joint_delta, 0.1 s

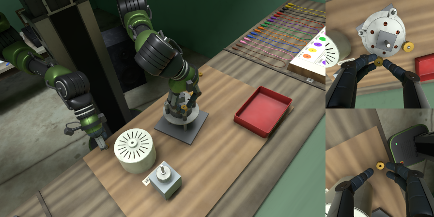R joints -12 -23 109 -23 -54 -142, 365 -193 55, -3 1 -100, -95 30 3, 27, tips 0 -23 145, 12 22 147, -12 22 146. L joints -28 17 84 -41 -104 -91, 540 57 162, 0 0 -100, 34 94 0, 12, tips 0 15 145, 12 -15 147, -12 -14 146. Torso joints 759. Base. Camera 841 -254 658, -53 39 -75, 69 72 -11

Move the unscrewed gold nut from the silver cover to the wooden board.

R500499500500500500499t500500500i500500500m500500500 L499500506499496496488t500495498i500506498m500504499 B500500500
